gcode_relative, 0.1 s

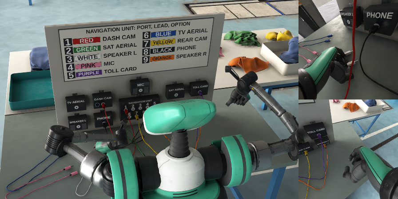R 457 -391 256, 12 40 -91, 62 -75 -25, 9, tips 18 30 106, 17 65 108, 7 43 74, -10 40 66, -22 39 59. L 541 188 -1, 29 -15 -95, -46 -89 0, 12, tips 17 -28 107, 17 -66 108, 6 -44 75, -10 -40 66, -22 -39 59. Base. Camera -828 367 1272, 79 -23 -57, -25 -97 3

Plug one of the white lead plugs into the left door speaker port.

T1 G91 G1 X0.0 Y0.0 Z0.0 A0.0 B0.0 C0.0 S9.6
T2 G91 G1 X0.0 Y0.0 Z-1.5 A0.0 B0.0 C0.0 S7.2
T2 M100 (thumb) 0.0 -2.5 0.0
T2 M100 (index) 0.6 2.5 0.0
